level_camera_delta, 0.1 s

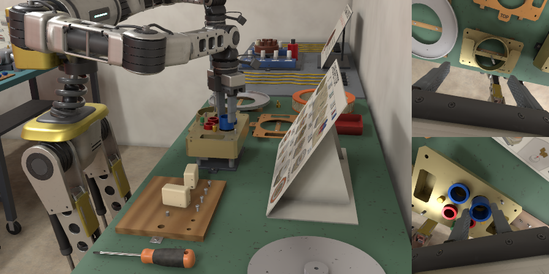R 41 391 1177, 0 100 0, 53 0 -85, 39. L 26 316 1524, 1 100 0, -22 0 -98, 110. Base. Camera 529, -1 36 93, 100 4 0

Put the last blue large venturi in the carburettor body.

R500506500500500500495 B500500500
